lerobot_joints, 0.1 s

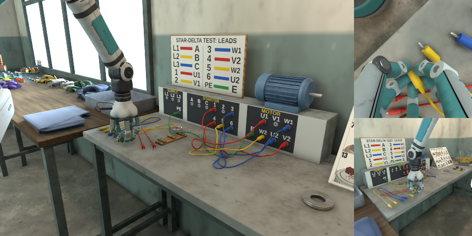R joints -30 42 106 0 32 17, 504 262 27, 0 0 -100, 97 23 0, 23, tips 0 -19 146, 13 -4 147, 13 16 146, -12 15 146, -12 -4 146. Torso joints 701. Camera 290 -667 403, 40 86 -31, 91 -42 -1
{"j1.pos": -30.4, "j2.pos": 42.4, "j3.pos": 105.9, "j4.pos": 0.3, "j5.pos": 31.5, "j6.pos": 16.5, "grip.pos": 14, "thumb_x.pos": 0.0, "thumb_y.pos": -18.8, "thumb_z.pos": 145.8, "index_x.pos": 13.4, "index_y.pos": -3.9, "index_z.pos": 146.5, "middle_x.pos": 12.6, "middle_y.pos": 16.1, "middle_z.pos": 146.4, "ring_x.pos": -11.5, "ring_y.pos": 15.0, "ring_z.pos": 146.1, "little_x.pos": -11.8, "little_y.pos": -3.7, "little_z.pos": 146.5, "t1.pos": 701.5}

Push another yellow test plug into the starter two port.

{"j1.pos": -30.1, "j2.pos": 42.9, "j3.pos": 104.7, "j4.pos": 0.3, "j5.pos": 32.2, "j6.pos": 16.3, "grip.pos": 6, "thumb_x.pos": 0.0, "thumb_y.pos": -13.3, "thumb_z.pos": 142.8, "index_x.pos": 2.4, "index_y.pos": -0.9, "index_z.pos": 140.5, "middle_x.pos": 6.1, "middle_y.pos": 8.6, "middle_z.pos": 141.4, "ring_x.pos": -5.5, "ring_y.pos": 7.5, "ring_z.pos": 141.1, "little_x.pos": -0.8, "little_y.pos": -0.7, "little_z.pos": 140.5, "t1.pos": 701.4}
